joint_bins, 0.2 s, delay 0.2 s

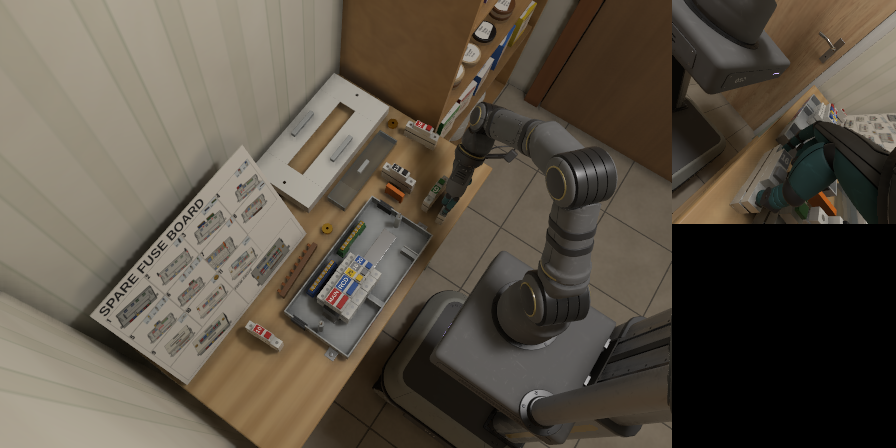R joints 45 24 6 113 25 72 -147, 328 -135 63, 0 -1 -100, -7 100 -1, 38, tips 12 4 105, 12 74 105, 5 36 62. Torso joints 526. Base. Camera 249 482 1290, 19 -31 -93, -81 -58 3

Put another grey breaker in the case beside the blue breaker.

128 128 128 128 128 128 128 96 128 129 128 128 126 128 128 128 128 128 128 128 128
